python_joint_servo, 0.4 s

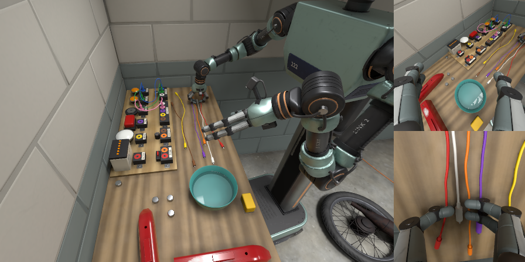R joints -19 54 99 48 -74 19, 357 -499 1, 6 -7 -100, 98 -18 7, 17, tips 0 -17 129, 12 17 130, -12 16 130. L joints 22 4 136 40 -109 60, 498 115 365, 56 -56 -61, -79 -57 -22, 126, tips 0 75 145, 12 -74 147, -12 -74 147. Torso joints 783. Base. Camera 705 480 710, -25 -69 -67, -95 32 2
right.servo_j([-0.327, 0.949, 1.728, 0.832, -1.287, 0.335])
right.gripper.move(0.017)
right.move_thumb(0.000, -0.017, 0.129)
right.move_index(0.012, 0.017, 0.130)
right.move_middle(-0.012, 0.016, 0.130)
left.servo_j([0.386, 0.076, 2.372, 0.706, -1.899, 1.053])
left.gripper.move(0.126)
left.move_thumb(0.000, 0.075, 0.145)
left.move_index(0.012, -0.074, 0.147)
left.move_middle(-0.012, -0.074, 0.147)
torso.move(0.783)
base.move(0.000, 0.000, 0.000)

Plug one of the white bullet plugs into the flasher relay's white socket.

right.servo_j([-0.320, 0.936, 1.719, 0.822, -1.290, 0.326])
right.gripper.move(0.013)
right.move_thumb(0.000, -0.014, 0.130)
right.move_index(0.012, 0.013, 0.130)
right.move_middle(-0.012, 0.012, 0.130)
left.servo_j([0.388, 0.072, 2.369, 0.701, -1.900, 1.050])
